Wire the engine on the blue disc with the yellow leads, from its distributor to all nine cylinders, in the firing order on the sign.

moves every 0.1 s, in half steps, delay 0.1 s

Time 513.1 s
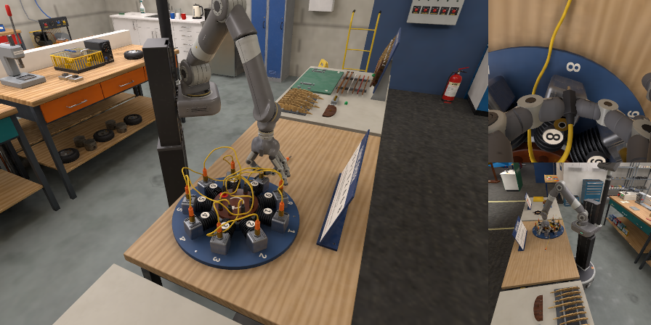C534 R518685499500600499595500468009t500483657i530595676m500515661r470597675e484533540

hold
hold
hold
hold
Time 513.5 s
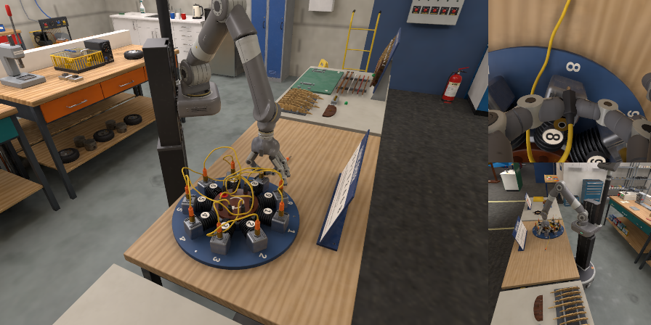C534 R518685499500600500595500468009t500483657i530595676m500515661r470595676e484533540

hold
hold
hold
hold
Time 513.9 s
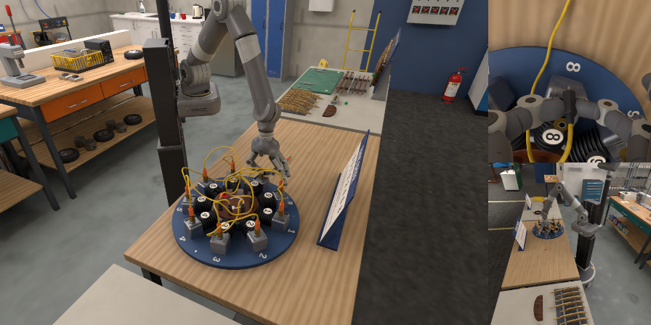C534 R518685499500600500595500468009t500483657i530595676m500515661r470595676e484533540

hold
hold
hold
hold
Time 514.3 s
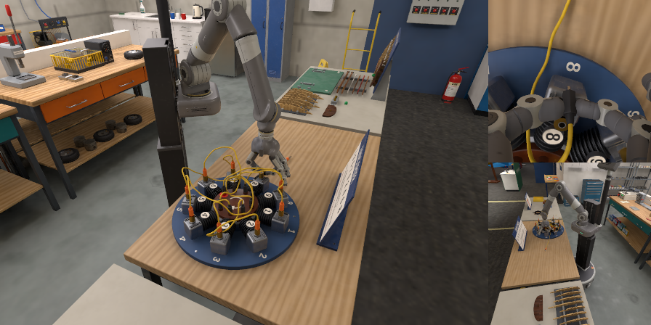C534 R518685499500600500595500468009t500483657i530595676m500515661r470595676e484533540

Rt500504499m500486492
hold
hold
hold
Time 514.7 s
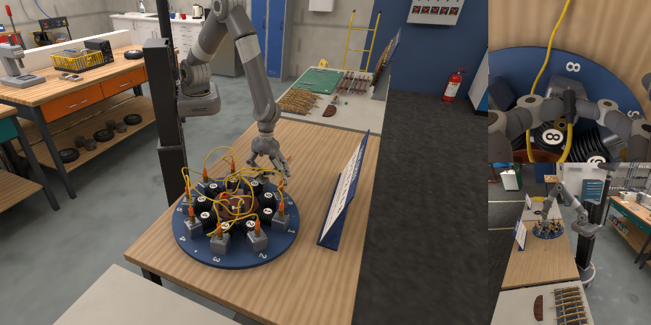C534 R518685499500600500595500468009t500482658i530595676m500515661r470595676e484533540

hold
hold
hold
hold
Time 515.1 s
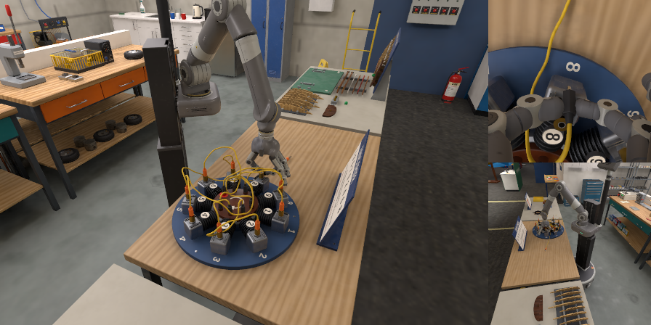C534 R518685499500600500595500468009t500482658i530595676m500515661r470595676e484533540

hold
hold
hold
hold
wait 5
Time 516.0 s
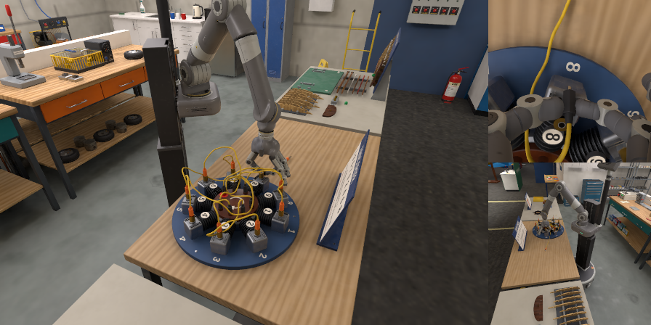C534 R518685499500600500595500468009t500482658i530595676m500515661r470595676e484533540

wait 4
Rm500486491
Rt500506498i500501499m500484490r500501500
Rt500513493i500505497m500474481r500505498
Rt500522487m500464471
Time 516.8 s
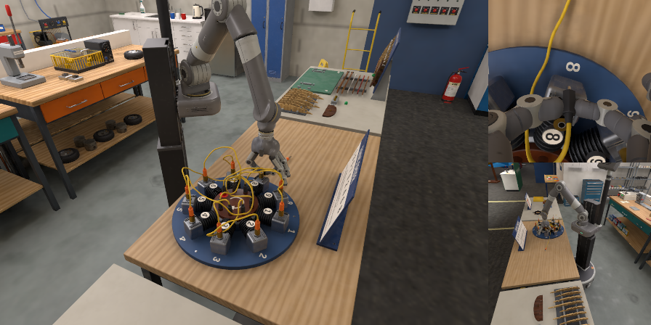C534 R518685499500600500595500468008t500482658i530596675m500514660r470597676e484533540

Rt500524484i500502499m500462467r500501499
Ri500498501r500498501
R498496500i500497502m500461467r500497501
R501488506t500523485i500497502
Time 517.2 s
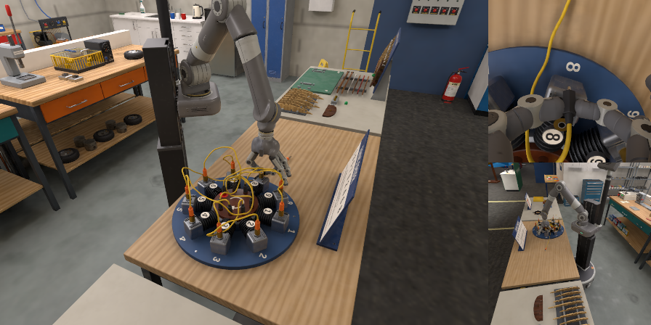C534 R518685499500600499595500468008t500483658i530597675m500514660r470597675e483533541

R501460508r500498501
R503426508
R503408506
R501404504
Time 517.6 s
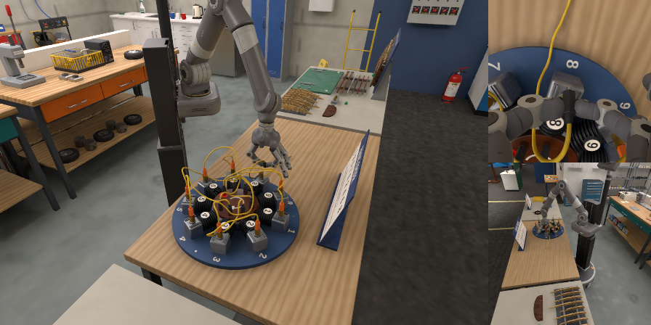C534 R519671500500600499595499468008t500483658i530596676m500514660r470595676e478525548

R500404502
R498404500500502502500
R490412488500518502500
R481422471498538502500
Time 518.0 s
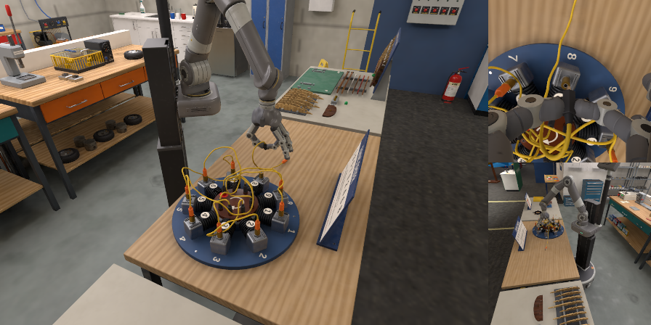C534 R518650500500600499593499463008t500483658i530595676m500514660r470595676e469517558

R470448458496552503500
R465472451494562503500
R462490448495564505500
R462498448495564505500
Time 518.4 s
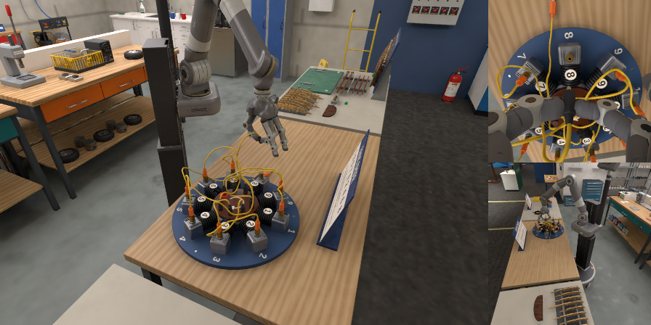C534 R510642490497600496568499426008t500483658i530595676m500514660r470595676e468516560

R462502448495564505500e510512478
R462500448497566505500
R460500448497566505500
R462500448497564507500
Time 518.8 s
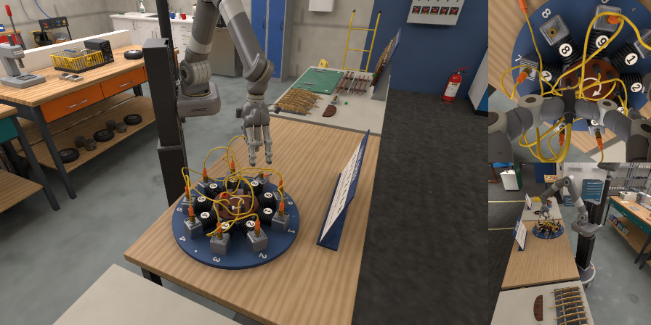C534 R502642478491600497523499403008t500483658i530595676m500514660r470595676e471519554

R462500448497564507500
R462500448497564507500
R463500450499564508500
R463500450501564506500
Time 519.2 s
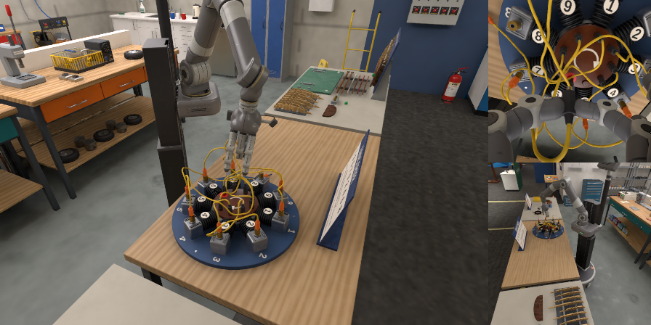C534 R493642466485599502473498404008t500483658i530595676m500514660r470595676e477525547

R463500450501564506500
R460500448501564506500
R461506452503562508500
R460514456507562507500
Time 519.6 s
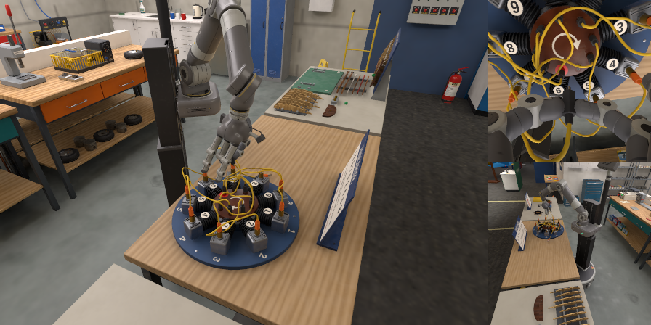C534 R485643455484598512430497428008t500483658i530595676m500514660r470595676e481534536

R462536468512556510500
R463558484516546511500
R472574503520528513500
R481580520520510511500
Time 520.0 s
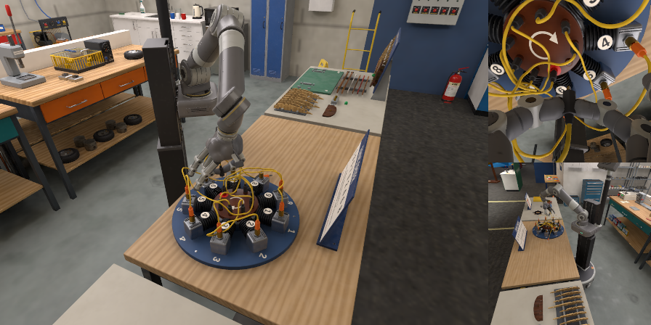C534 R477654452482594530410496456008t500483658i530595676m500514660r470595676e483550522

R486582527520502511500
R487580529520500511500t500524483i500499500m500462470r500499500
R488578526520500509500
R490572522516500507500
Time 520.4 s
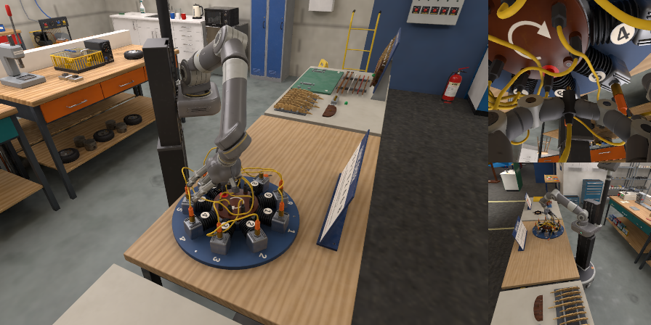C534 R474672458475586544410496457008t500483658i530594676m500514660r470595676e486564514

R493554516509500505500
R497532509
R499516504
hold
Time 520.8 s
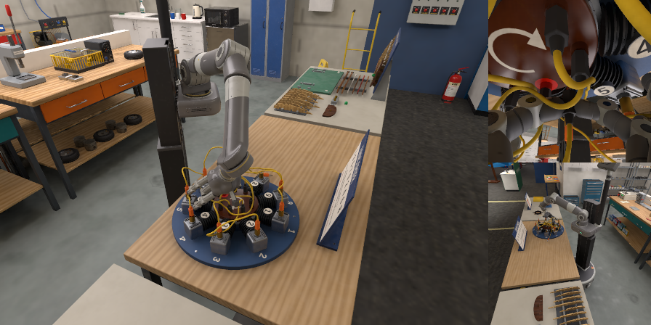C534 R473680460473584547410496456008t500483658i530594676m500514660r470596675e487571512

R500500500500502498500
R500498500
hold
hold
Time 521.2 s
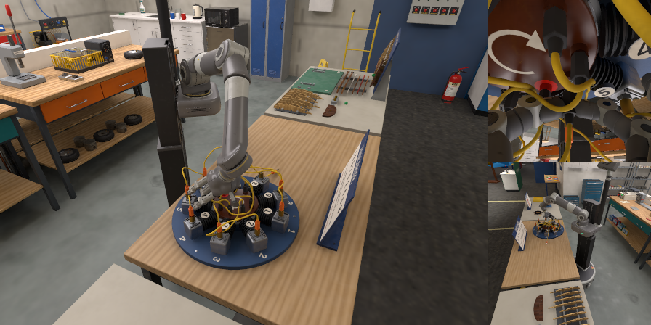C534 R473680460473584548410496456008t500483658i530594676m500514660r470596675e487571512

hold
hold
hold
R500502500
R498508500502502498500
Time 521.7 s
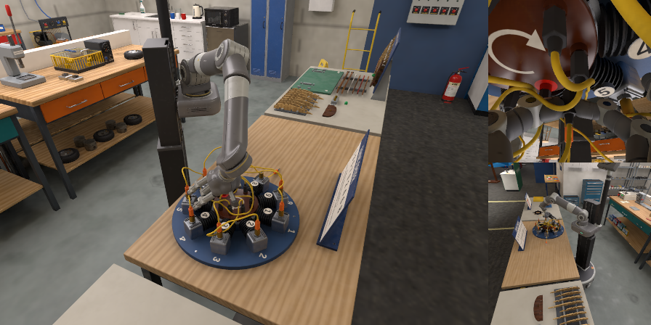C534 R473680460473584547410496457007t500483658i530594676m500514660r470596676e487571511

R498512500
R498512500
R500512502
R500512502
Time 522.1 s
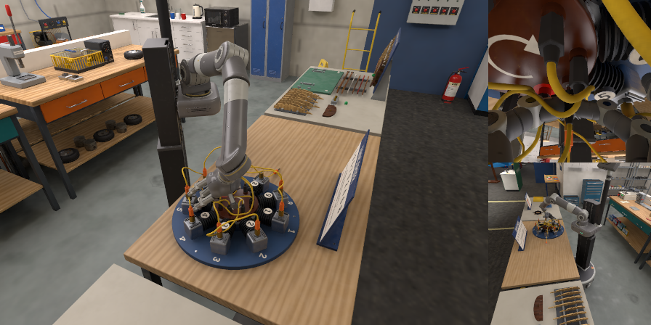C534 R473682460474584548410497457008t500483658i530594676m500514660r470596675e487572511

R500514502e491502493
R500516502e491502495
R498518502
R498522502
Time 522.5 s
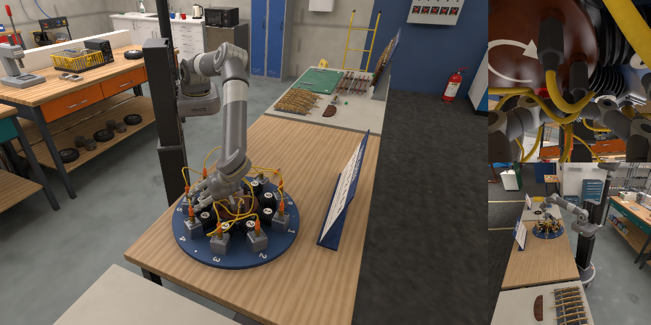C534 R473683460474584548410496457008t500483657i530594676m500514660r470597675e486573510

R498524502
R499526504
R500524502
R500530502
